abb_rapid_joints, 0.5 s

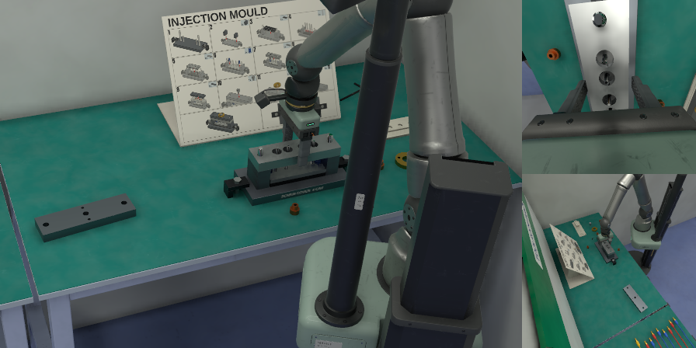R joints -24 21 18 121 -10 39 -70, 368 268 84, 0 0 -100, 87 49 0, 70. Torso joints 470. Base. Camera -1151 245 1173, 79 5 -61, 11 -99 7
MoveAbsJ [-24.0,21.0,17.8,120.7,-10.3,39.5,-70.5], vmax, fine, tool0;
g_MoveTo 70.0;
Set_torso [469.5];
Set_base [0.0,0.0,0.0];

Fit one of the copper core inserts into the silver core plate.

MoveAbsJ [-23.2,13.9,19.2,120.0,-6.5,47.0,-68.8], vmax, fine, tool0;
